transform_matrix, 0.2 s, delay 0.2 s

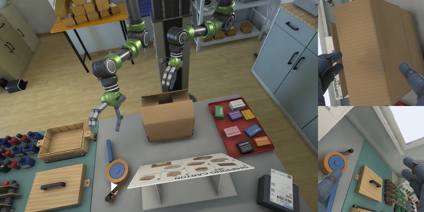R 560 -407 1065, 85 -33 -40, 19 -52 83, 104, tips 0 -59 146, 12 62 147, -12 61 147. L 351 -109 1018, 70 -43 -57, -49 30 -82, 96, tips 0 57 146, 12 -56 147, -12 -56 147. Base. Camera 931 -185 1611, -61 1 -79, 15 98 -11
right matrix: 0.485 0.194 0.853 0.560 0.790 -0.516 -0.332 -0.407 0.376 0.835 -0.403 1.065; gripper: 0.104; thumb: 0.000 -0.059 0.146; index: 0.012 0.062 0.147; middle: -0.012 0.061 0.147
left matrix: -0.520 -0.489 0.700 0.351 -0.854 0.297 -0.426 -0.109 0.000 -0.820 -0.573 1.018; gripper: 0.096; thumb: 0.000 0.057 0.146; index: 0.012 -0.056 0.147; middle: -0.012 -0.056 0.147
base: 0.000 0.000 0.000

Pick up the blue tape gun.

right matrix: 0.049 0.374 0.926 0.571 0.955 0.255 -0.153 -0.457 -0.293 0.892 -0.345 1.028; gripper: 0.072; thumb: 0.000 -0.042 0.146; index: 0.012 0.045 0.147; middle: -0.012 0.044 0.147
left thumb: 0.000 0.057 0.145; index: 0.012 -0.055 0.146
